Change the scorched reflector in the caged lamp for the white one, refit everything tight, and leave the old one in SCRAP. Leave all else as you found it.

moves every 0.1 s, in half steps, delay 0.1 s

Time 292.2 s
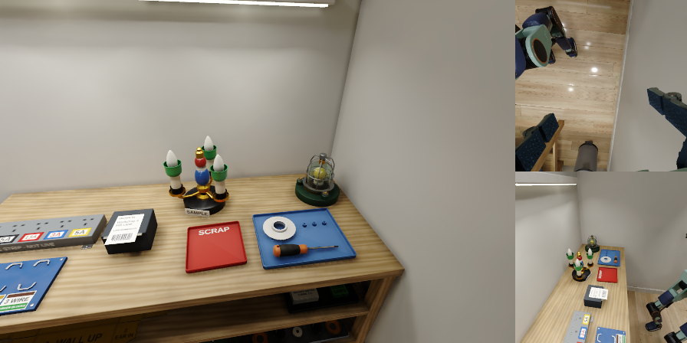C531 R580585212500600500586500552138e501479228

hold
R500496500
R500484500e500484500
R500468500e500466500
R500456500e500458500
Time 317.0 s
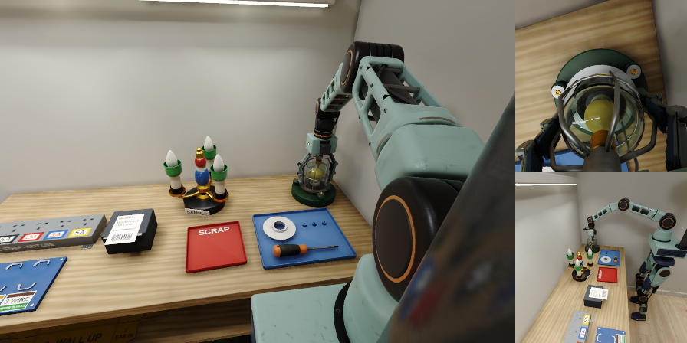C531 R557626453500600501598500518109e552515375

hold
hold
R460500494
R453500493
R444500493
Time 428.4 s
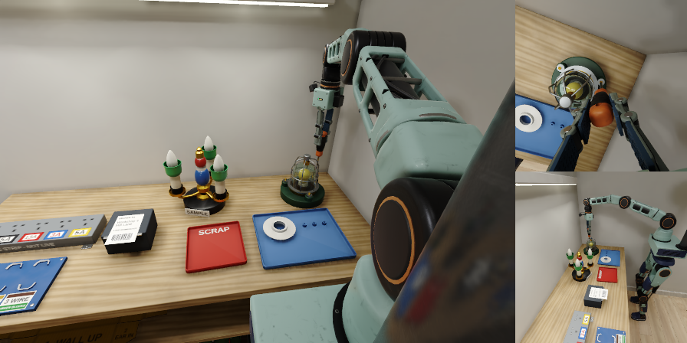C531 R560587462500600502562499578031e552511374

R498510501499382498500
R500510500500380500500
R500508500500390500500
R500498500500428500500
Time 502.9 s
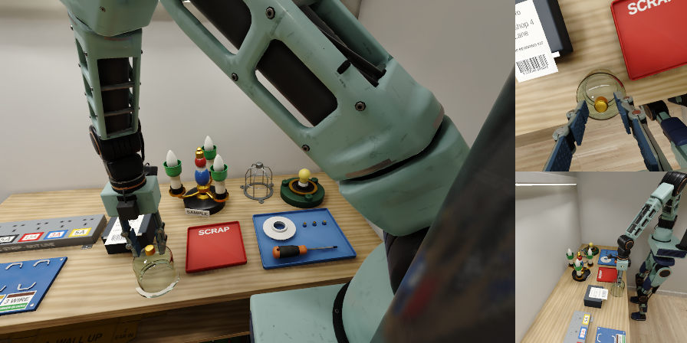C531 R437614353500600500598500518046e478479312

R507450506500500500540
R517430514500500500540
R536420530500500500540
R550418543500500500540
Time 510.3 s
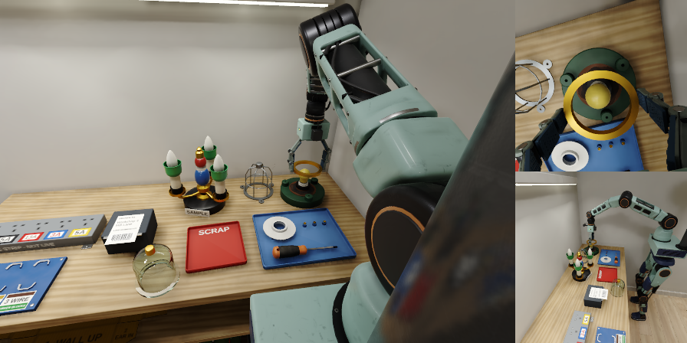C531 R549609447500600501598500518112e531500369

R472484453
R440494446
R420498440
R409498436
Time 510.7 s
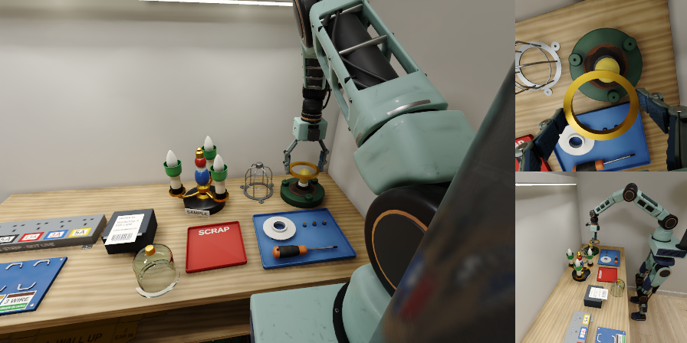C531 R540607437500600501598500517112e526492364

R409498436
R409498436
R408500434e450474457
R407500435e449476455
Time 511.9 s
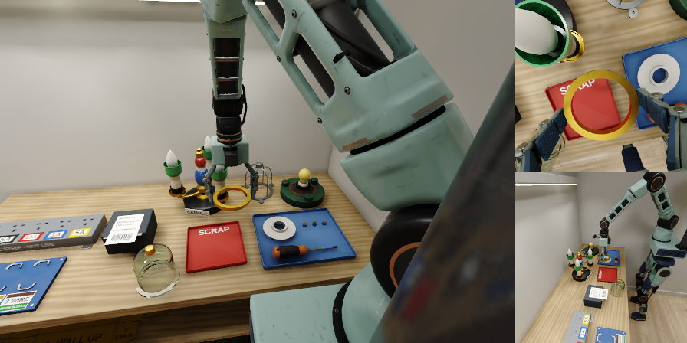C531 R478607392501600500598499518112e493475331

R409500436e464500455
R409498436499500503500e466502454
R409498436e466504454
R409498436e467508456
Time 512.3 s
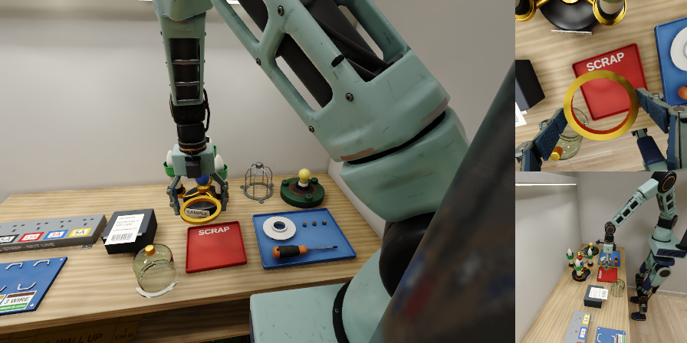C531 R458607378500600500598500518112e485476320

R408500434e467510456
R408498434e468514458
R409498436e468516459
R408498434
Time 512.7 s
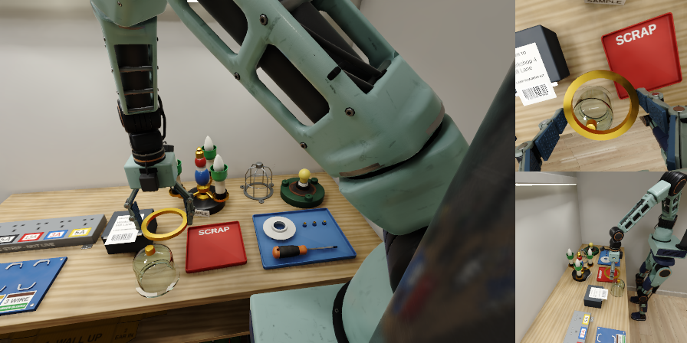C531 R438607363500600500598500518112e478479311

R408498434
R409498436
R409500436
R410506438
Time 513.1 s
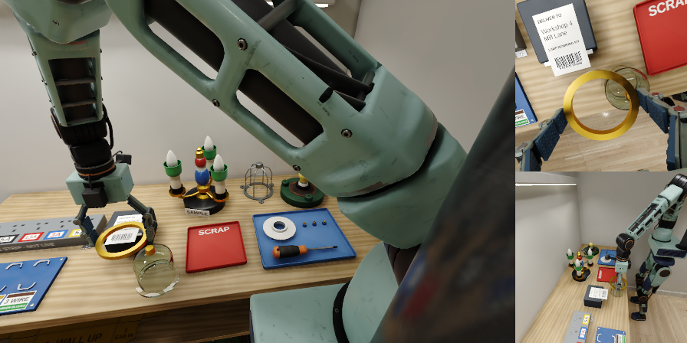C531 R418607349500600500598500518112e471485302

R413514443
R426540463
R443566486
R462588508
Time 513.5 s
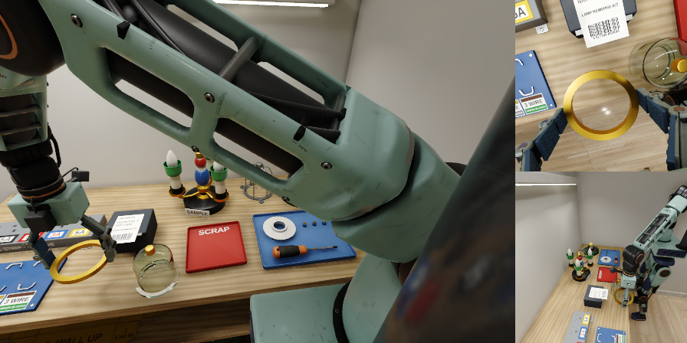C531 R403614340501600500598499518112e465493299

R476596520
R489588520
R495572513
R499554507e486546502
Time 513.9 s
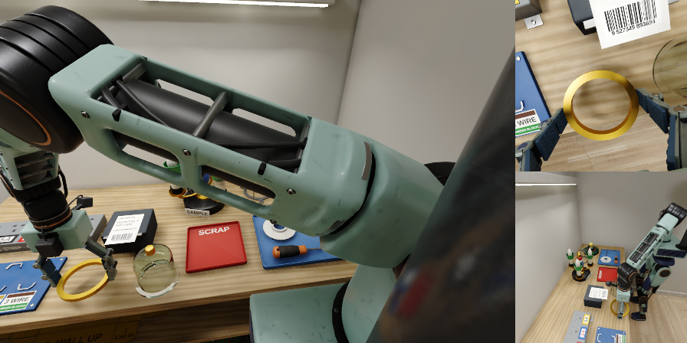C531 R398635343500600500598500518112e458513305

R500540504e491532500
R498524501
R501514502
R502506499
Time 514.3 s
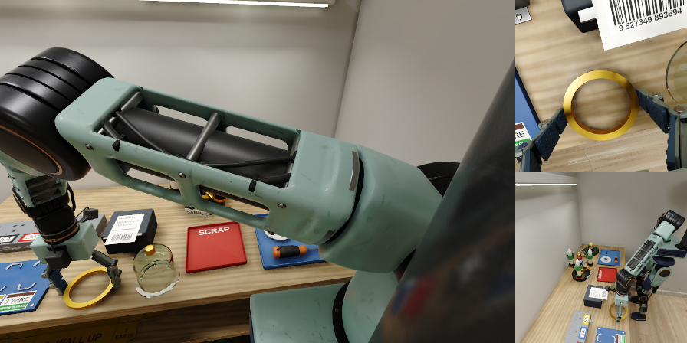C531 R398642344500600500598500518112e456518305

hold
hold
hold
R500500500500500500520
hold
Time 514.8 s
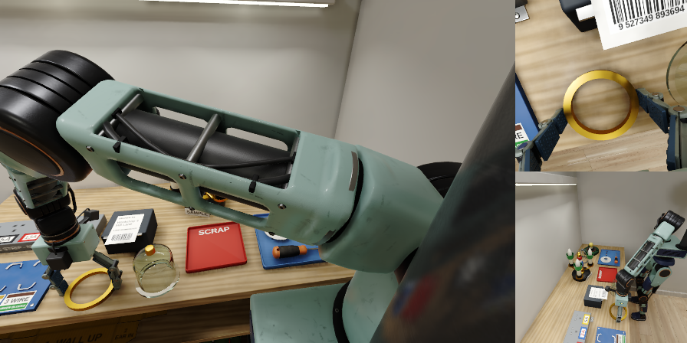C531 R398642344500600500598500518112e456518305

hold
hold
hold
hold
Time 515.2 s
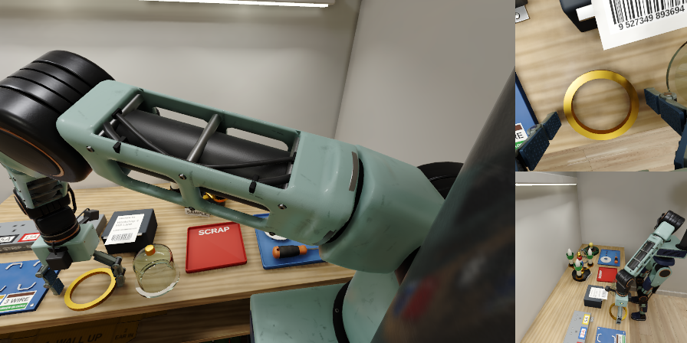C531 R398642344500600500598500518132e456518305

R500494500
R500480500
R502456499500502500460
R503428497500502500460
R507406490500506500460
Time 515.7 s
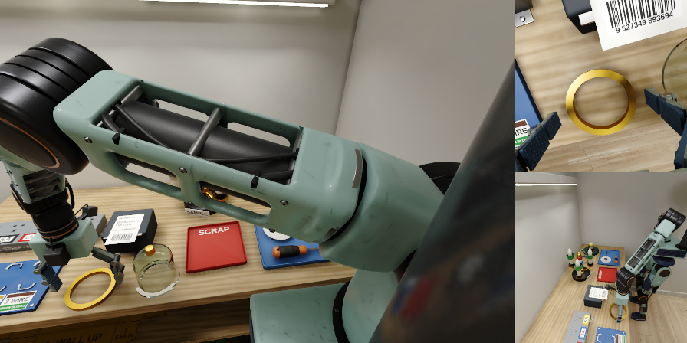C531 R398635343499600500598501517127e458511303

R509394487499510498460
R512390483499512498460
R512390483499512498466
R522394490501516497500
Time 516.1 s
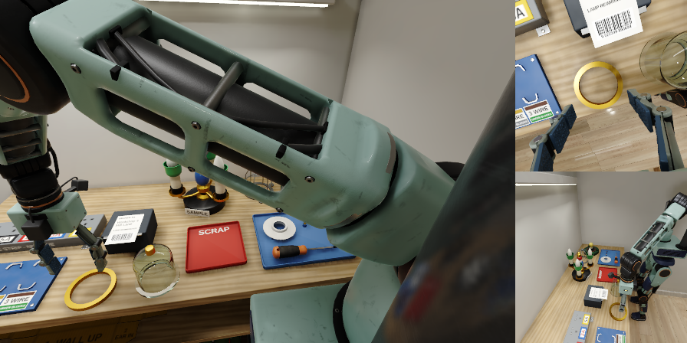C531 R400612340499600500600501510074e464494298

R534404502501522497500e535440475
R551428521499532498500e535448484
R569456541497542499500
R585480556499548498500
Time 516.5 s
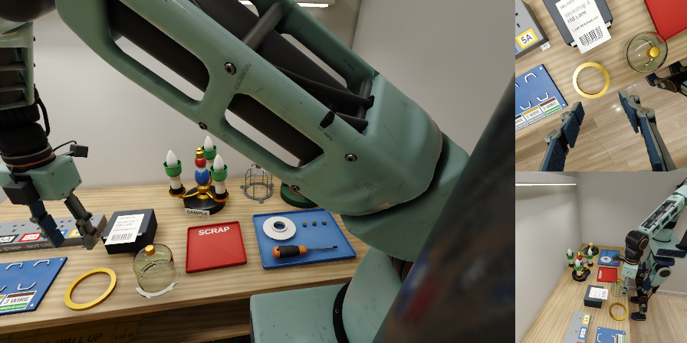C531 R407595341500600501600500494062e470484295

R590496562500550500500
R591500564500552500500
R592500568499552498500
R592500566499552498500
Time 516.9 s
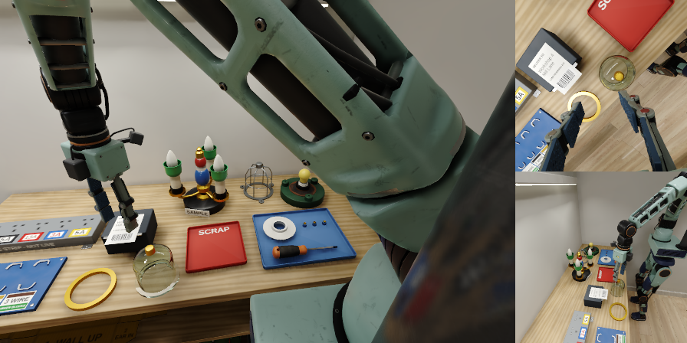C531 R427592355499600500590501457062e477476298

R591500564499552498500e512492521
R592500566502552499500e510496522
R592502566502552499500e511498528
R592500568499552498500e509500533
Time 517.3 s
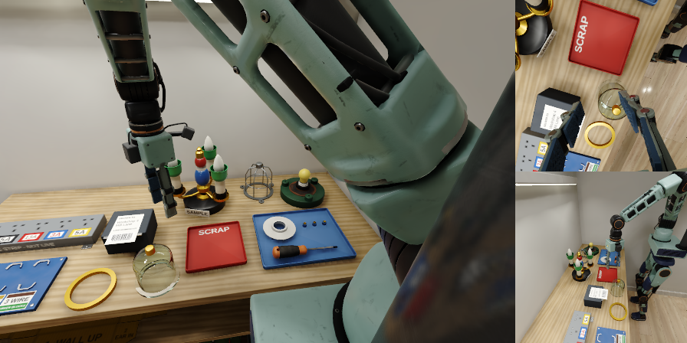C531 R447592369499600500566500425062e480474304

R594500567499552498500e508504538
R593500565500552500500e508506538
R592500566500552500500e507508541
R594500567502552499500
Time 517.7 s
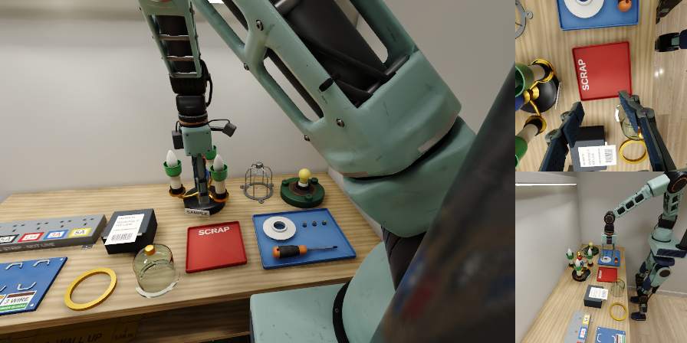C531 R467592384499600500532500405062e483475312

R592502566501552497500
R591500564499552498500
R592500566500550500500
R592500568502552499500
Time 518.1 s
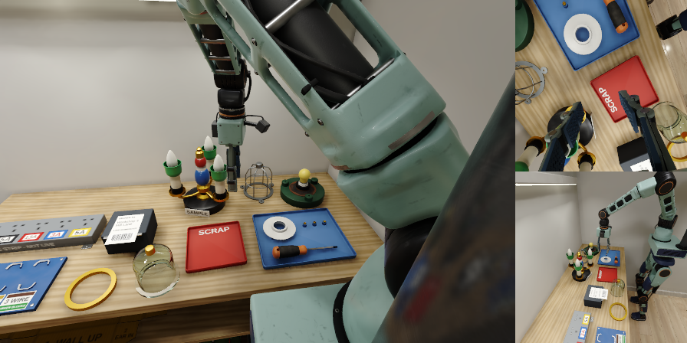C531 R487592399500600499492499400062e485478323

R590504567502552499500
R586510569500550500500e516540565
R586518573500550500500
R582524575502550499500
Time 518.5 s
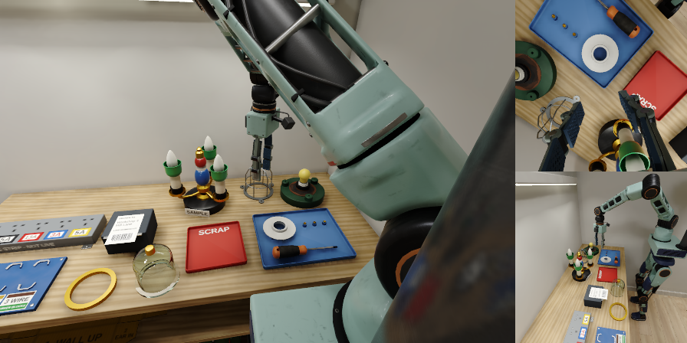C531 R509594416500600499450499413062e490488342

R580526574502550499500
R580528575502550499500
R580530575502550499500
R580530574502550499500
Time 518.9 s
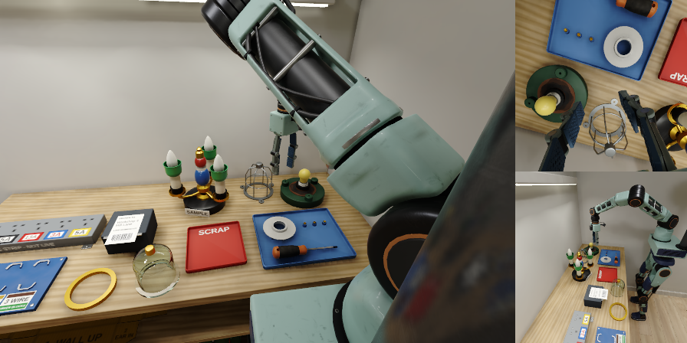C531 R527600433500600499421500439062e499500358

R580528574502550499500
R570528567503544501500e561564551
R555528554503534501500
R534528535503522501500
